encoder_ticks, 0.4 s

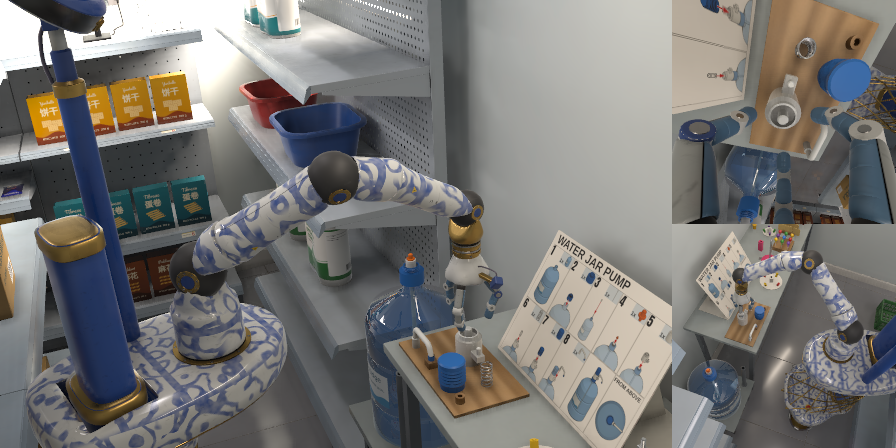R joints 50 53 40 82 -36 58 -148, 552 -233 116, 0 0 -100, -83 55 0, 69, tips 0 -43 147, 37 21 147, -37 21 147. Torso joints 577. Camera -461 -1278 1001, 51 76 -41, 80 -59 -9
2615,2646,2500,2983,1633,2713,359,69,0,-43,147,37,21,147,-37,21,147,577

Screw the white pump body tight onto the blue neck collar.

2591,2700,2473,2966,1605,2681,360,69,0,-42,147,37,21,147,-37,21,147,577
